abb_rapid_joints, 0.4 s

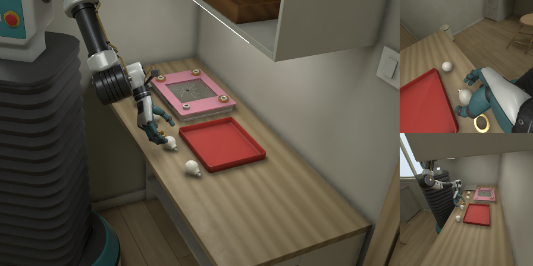R joints -49 31 122 1 -109 -132, 16 -473 66, 9 -72 -68, -94 16 -30, 63, tips 15 8 124, 24 85 125, 6 85 125, -10 40 66, -22 39 60. Torso joints 431. Base. Camera -1415 -756 1033, 83 10 -55, 16 -99 6
MoveAbsJ [-49.2,30.9,121.6,1.4,-108.6,-131.7], vmax, fine, tool0;
g_MoveTo 62.6;
Set_thumb [15.0,7.8,124.1];
Set_index [23.9,85.3,125.2];
Set_middle [6.0,85.4,125.3];
Set_ring [-9.8,39.9,65.8];
Set_little [-21.5,38.7,59.9];
Set_torso [430.9];
Set_base [0.0,0.0,0.0];

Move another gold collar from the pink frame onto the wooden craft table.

MoveAbsJ [-40.1,33.4,126.7,6.7,-111.5,-113.0], vmax, fine, tool0;
g_MoveTo 62.0;
Set_thumb [15.0,8.8,124.1];
Set_index [24.4,85.5,125.2];
Set_middle [5.9,85.3,125.3];
Set_ring [-9.9,39.8,65.7];
Set_little [-21.3,38.6,59.9];
